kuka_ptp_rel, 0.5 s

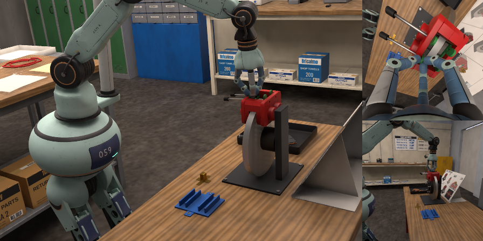R joints -20 35 74 4 63 16, 551 223 306, 0 10 -100, 100 3 0, 6, tips 0 -13 146, 7 7 145, -8 6 145. Torso joints 300. Base. Camera 1156 -985 749, -56 75 -36, 82 56 -10

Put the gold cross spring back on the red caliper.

PTP_REL {A1 -0.01, A2 0.04, A3 -0.06, A4 -0.01, A5 0.03, A6 0.02}
GRIP(21.3)
SET_thumb({thumb_x 0.0, thumb_y -4.3, thumb_z 0.2})
SET_index({index_x 7.0, index_y 2.3, index_z 1.1})
SET_middle({middle_x -7.0, middle_y 3.3, middle_z 1.1})
